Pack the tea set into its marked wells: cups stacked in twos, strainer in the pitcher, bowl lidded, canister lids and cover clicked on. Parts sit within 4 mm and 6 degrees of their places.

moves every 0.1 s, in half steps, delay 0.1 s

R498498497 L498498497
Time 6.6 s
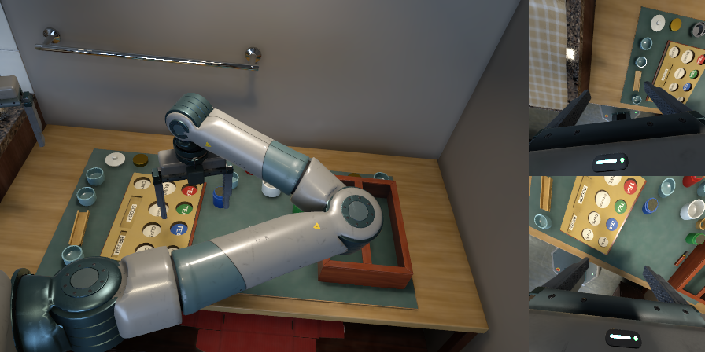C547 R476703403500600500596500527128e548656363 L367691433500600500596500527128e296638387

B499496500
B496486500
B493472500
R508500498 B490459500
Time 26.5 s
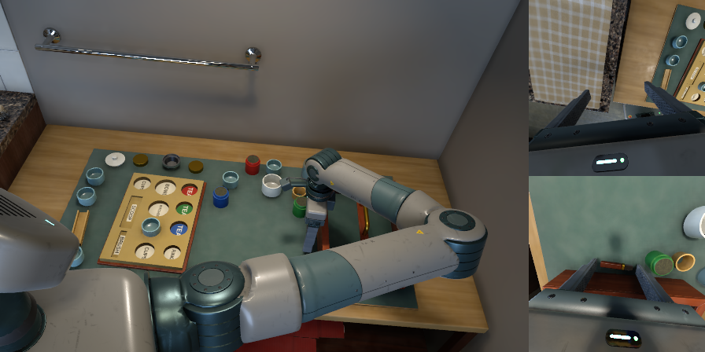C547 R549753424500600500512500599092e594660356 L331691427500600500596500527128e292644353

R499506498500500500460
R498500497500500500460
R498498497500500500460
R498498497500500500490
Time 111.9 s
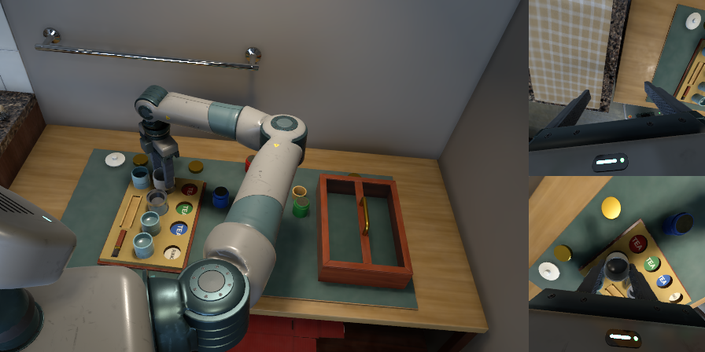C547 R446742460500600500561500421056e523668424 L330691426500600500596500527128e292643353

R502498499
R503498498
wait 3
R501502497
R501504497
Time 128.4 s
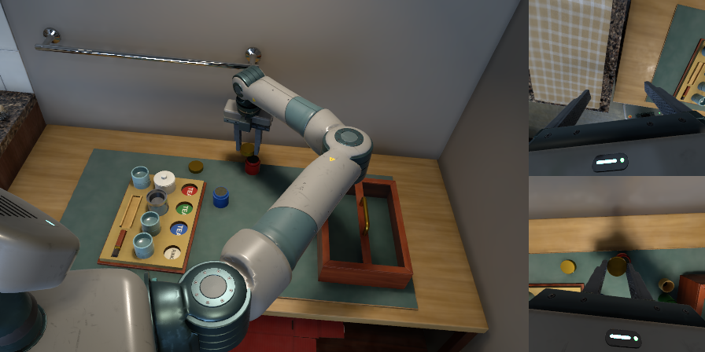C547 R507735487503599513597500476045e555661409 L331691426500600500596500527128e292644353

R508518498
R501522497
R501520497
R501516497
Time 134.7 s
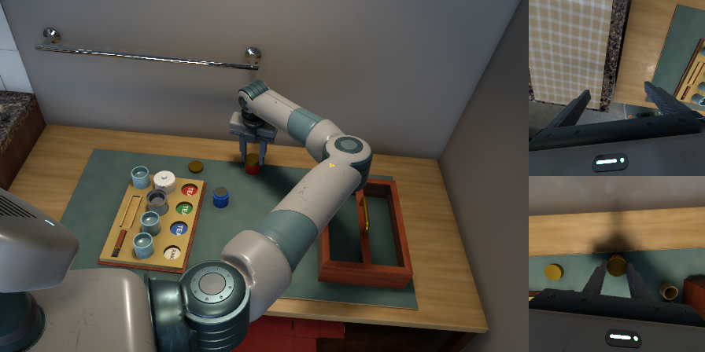C547 R509745487504599513597500475045e555666408 L330691426500600500596500527128e292643353

R499498498500500500490
R499498498500500500490
R499496498
R499484498
R495470496500502500500
R481452488500508500500
R461442474500516500500
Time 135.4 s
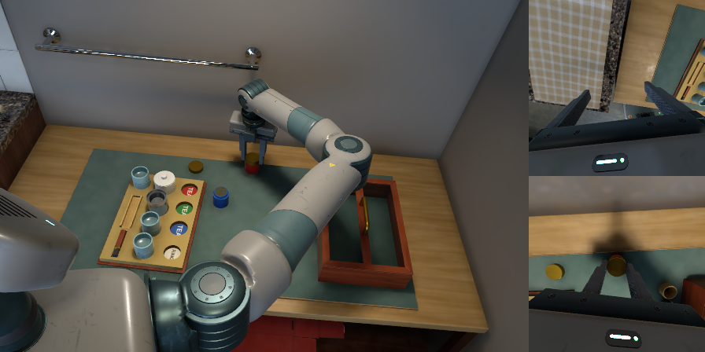C547 R509744487504599513597500475045e555666408 L330691427500600500596500527128e292644353

R435436457500526500500
R410434442500536500500e473470521
R392438432500544500500
R382446426500548500500
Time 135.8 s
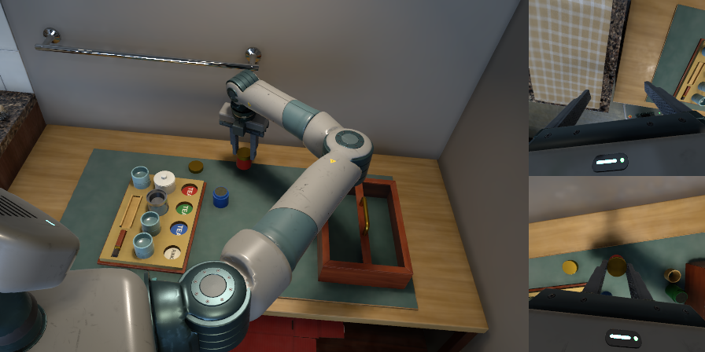C547 R501735482505599513593500463045e554662409 L331691426500600500596500527128e292644353

R377460422500550500500
R377476422500550500500
R382494423500550500500
R390506428500546500500
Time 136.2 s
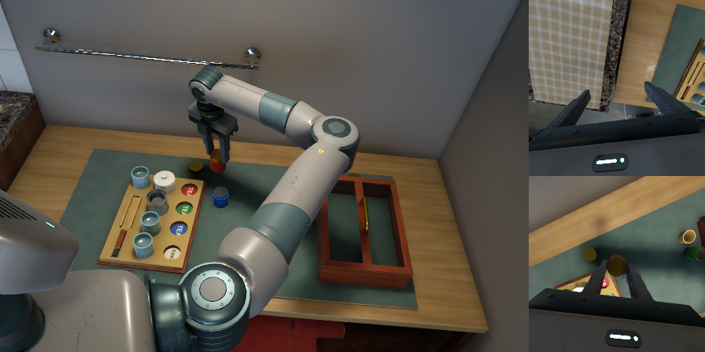C547 R482728470509599512580500440045e546659414 L330691426500600500596500527128e292644353

R411518441498538501500
R432526456498528501500
R460532472
R482534485500508500500
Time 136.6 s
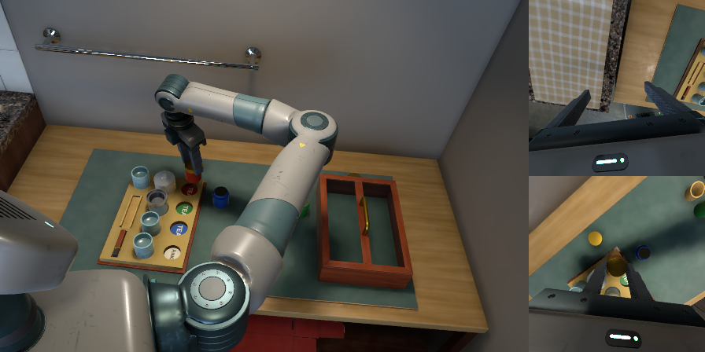C547 R466730461511599509564500423045e536660419 L330691426500600500596500527128e292644353

R494532494
R501530497
R501524497
R501516497
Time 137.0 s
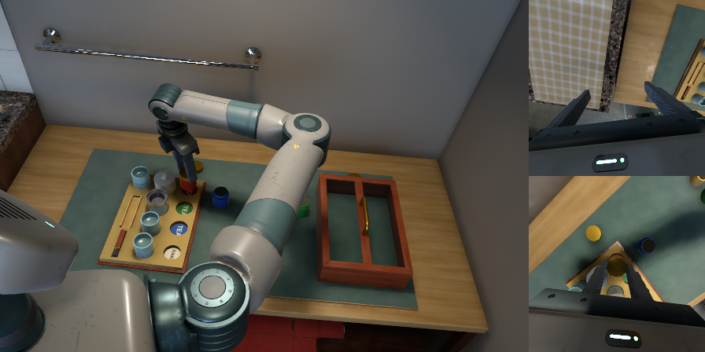C547 R464735459512599508562499421045e534663420 L330691426500600500596500527128e292644353

hold
R502504499
hold
hold
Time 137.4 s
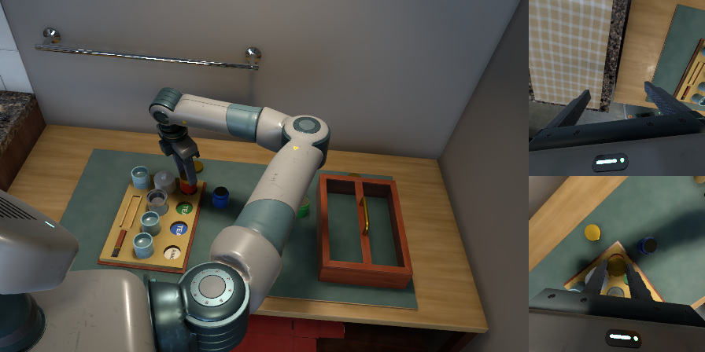C547 R464738459511599508562500421045e534665420 L330691426500600500596500527128e292644353

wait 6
R502500499
R503504498
hold
hold
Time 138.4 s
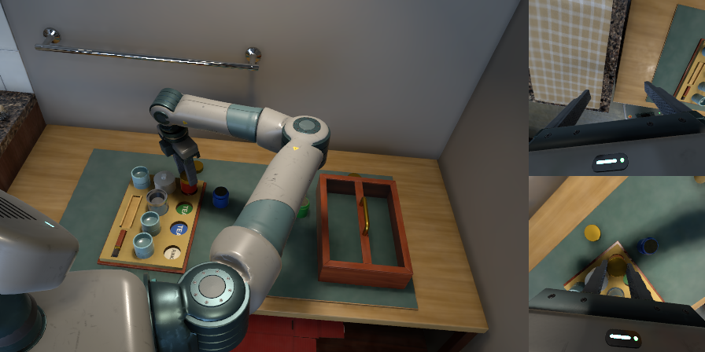C547 R464738459512599508562499421045e534665420 L330691426500600500596500527128e292644353

hold
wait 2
R501500497
R501510497
R501520497
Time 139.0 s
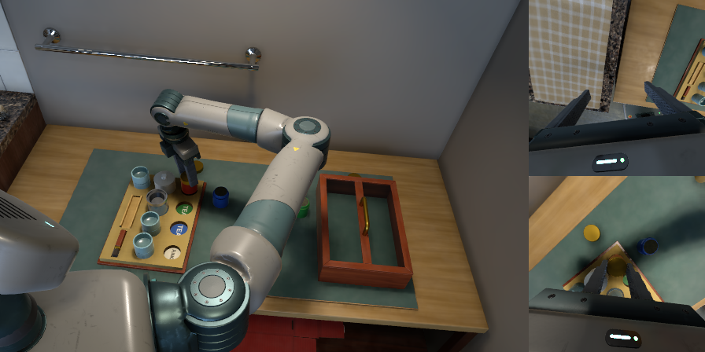C547 R464739459512599508562500421045e535665420 L330691426500600500596500527128e292644353

R501524497
R499522498
hold
R501506497
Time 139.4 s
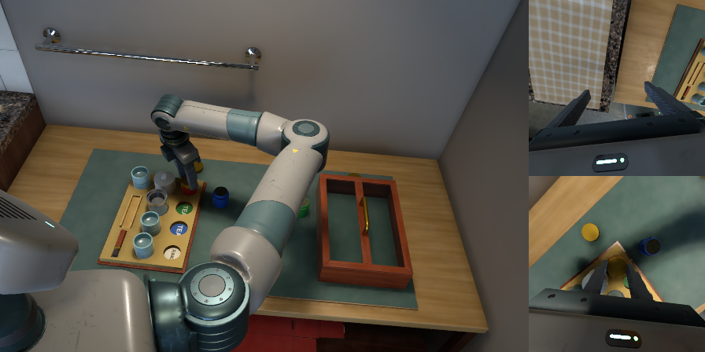C547 R464743459512599508562499421045e534667420 L330691426500600500596500527128e292644353

hold
hold
hold
R502500499500500500510
hold
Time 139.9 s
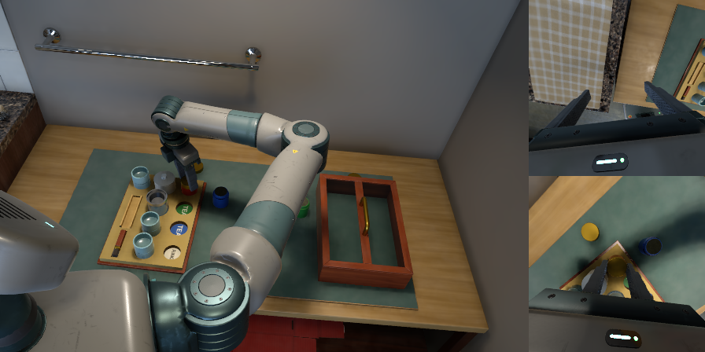C547 R464743459511599509562500421045e535667420 L330691426500600500596500527128e292644353

hold
hold
R501494497
R501480497e497486502
R500464500
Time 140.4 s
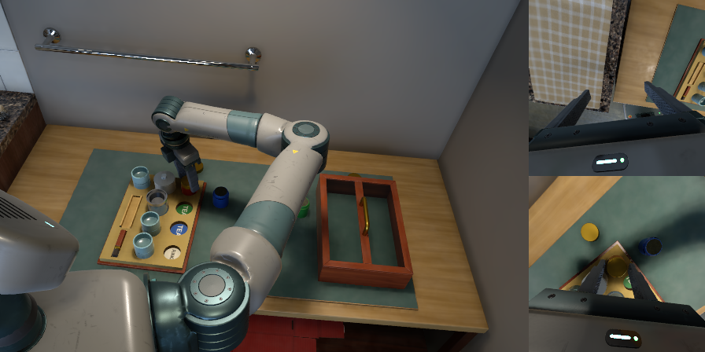C547 R464744459511599508562500421055e535668420 L330691426500600500596500527128e292644353

R500454516499490503500
R501452537496478505500
R505462567492462507500
R506478592489448509504
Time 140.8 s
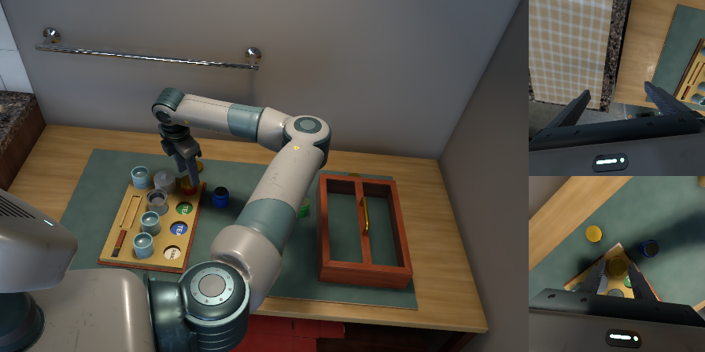C547 R464738461510599508565500424055e535664420 L330691426500600500596500527128e292644353

R507500605487440510500
R507522605487440510500
R508542588491448508500
R508556565494460506500
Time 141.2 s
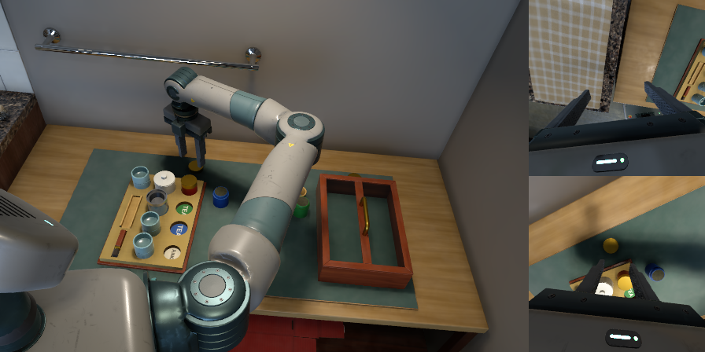C547 R465736477503600503584499446059e530664422 L330691426500600500596500527128e292644353

R505560539498476504500
R503556517
R500544504
R500528500
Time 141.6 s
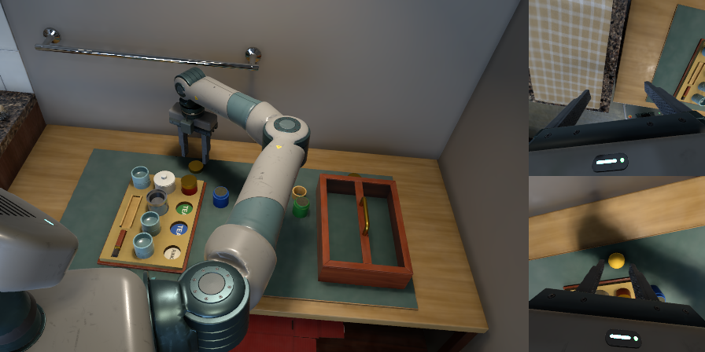C547 R466746486500600500592500462059e524669424 L330691427500600500596500527128e292643353

hold
R501506497500500500500
hold
hold
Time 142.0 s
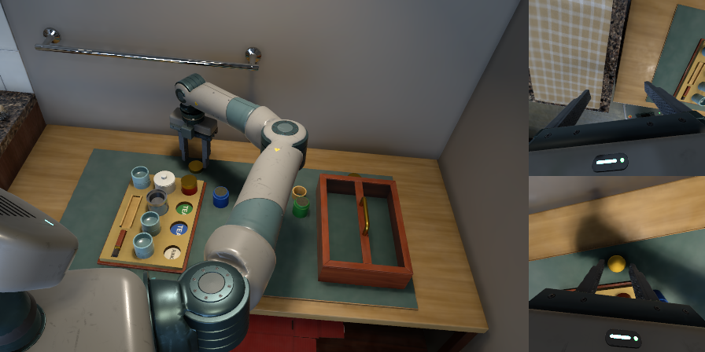C547 R466749486500600500593500462059e524671423 L330691426500600500596500527128e292643353

hold
R501514497
R501530497
R501536497
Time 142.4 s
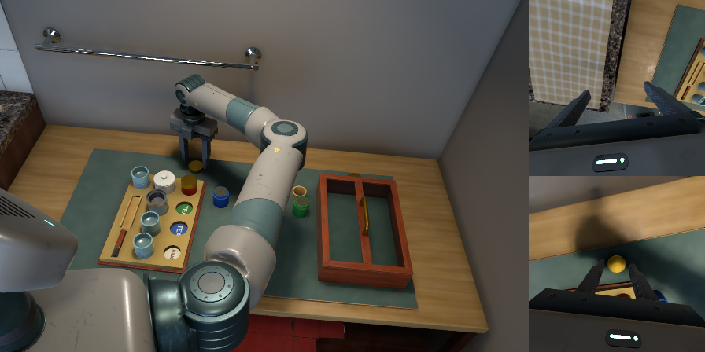C547 R466751486500600500593500462059e524671423 L330691426500600500596500527128e292643353

R502528499
R501516497
R501506497500500500460
R501500497500500500460
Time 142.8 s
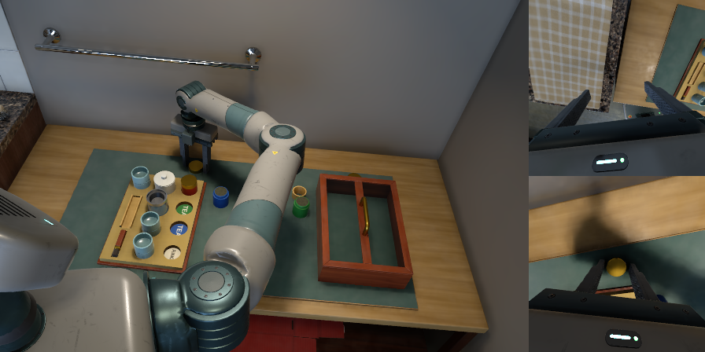C547 R466755486500600500593500462058e523674423 L330691427500600500596500527128e292644353

R499498498500500500460
R499498498500500500490
R499498498500500500490
R501498497500500500490
R501496497
R501480497
R502462496
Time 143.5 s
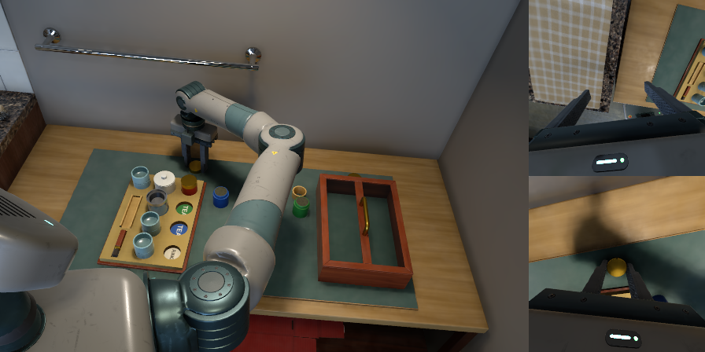C547 R466755486500600500593499462045e523674423 L330691426500600500596500527128e292644353

R510440482
R522428463
R542420438
R555420416
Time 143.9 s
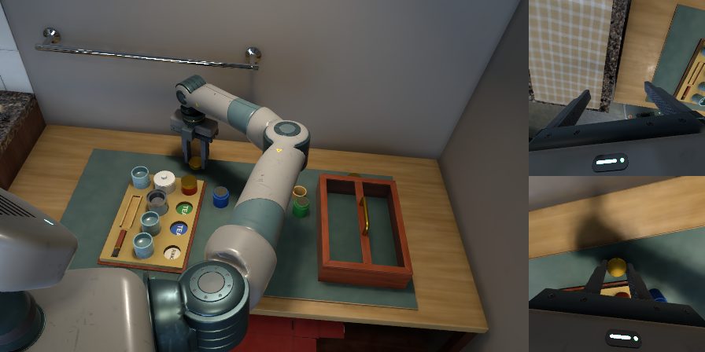C547 R467748484501600500593499462045e526670423 L330691427500600500596500527128e292643353

R567428397
R571440388e610470446
R571458388e604478443
R567474393e592486443
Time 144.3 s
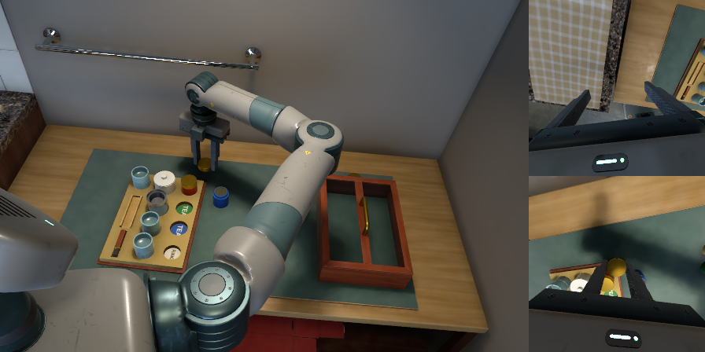C547 R477737470500600501593500462045e543664416 L330691426500600500596500527128e292644353

R555492412e570494454 Le503504505
R540506434
R525516460
R511520479
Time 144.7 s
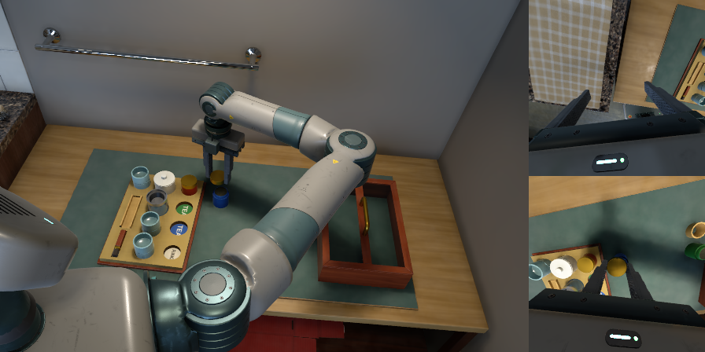C547 R486734455500600500593500462045e557662408 L330691426500600500596500527128e292644353

R504522491500500500500
R500524496
R499518498
R501514497
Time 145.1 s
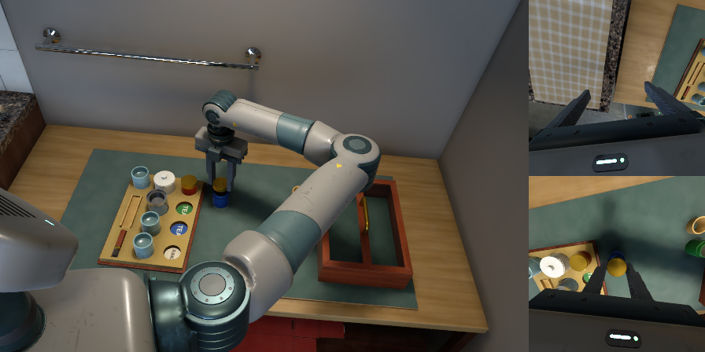C547 R487738453500600500593500462045e558664406 L330691427500600500596500527128e292644353

R501508497
R501504497
hold
hold
